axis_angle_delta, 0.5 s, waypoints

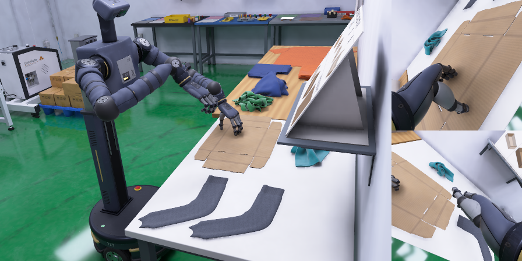R 583 -183 1024, 0 0 -100, 100 0 0, 0, tips 64 95 80, 23 80 105, 5 84 111, -14 78 106, -32 69 91. L 607 86 817, 1 0 -100, -90 43 -1, 85, tips 15 4 124, 21 -96 125, 4 -97 125, -12 -97 122, -27 -94 108. Base. Camera 1114 -1431 1575, -37 82 -42, 92 38 -8

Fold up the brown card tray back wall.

right position: 0.0 0.0 0.0; thumb: 0.0 0.0 0.0; index: 0.0 0.0 0.0; middle: 0.0 0.0 0.0; ring: 0.0 0.0 0.0; little: 0.0 0.0 0.0
left position: 2.3 0.7 0.9; rotation: 0.03 0.05 -1.00 10.8; gripper: 8.4; thumb: 0.0 -0.1 0.0; index: 0.0 0.1 0.0; middle: 0.0 0.1 0.0; ring: 0.0 0.0 0.0; little: -0.1 -0.3 -0.2
base: 0.0 0.0 0.0
